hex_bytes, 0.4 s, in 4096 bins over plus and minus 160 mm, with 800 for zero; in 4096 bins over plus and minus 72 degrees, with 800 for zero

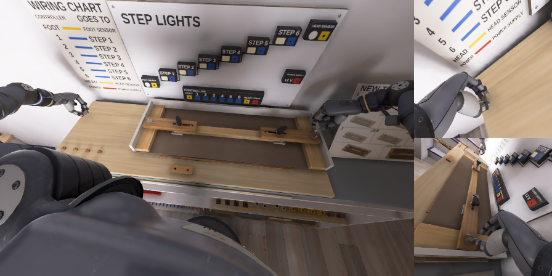R 445 478 377, -6 100 -1, -90 -5 44, 5, tips 15 33 124, 16 61 125, 7 44 74, -10 40 66, -21 39 60. L -594 537 510, 0 100 0, -13 0 -99, 9, tips 15 -34 124, 24 -57 125, 6 -58 126, -10 -41 57, -22 -41 52. Base. Head 26 56. Camera 1470, 0 83 56, 100 0 0

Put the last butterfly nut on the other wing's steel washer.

800800800800800800F4B800800800800800800800800800800800800800800800BA0840625800800800FFF8027D77EC7F38077FB8008137F07FA7E07EA800800800800800800800800
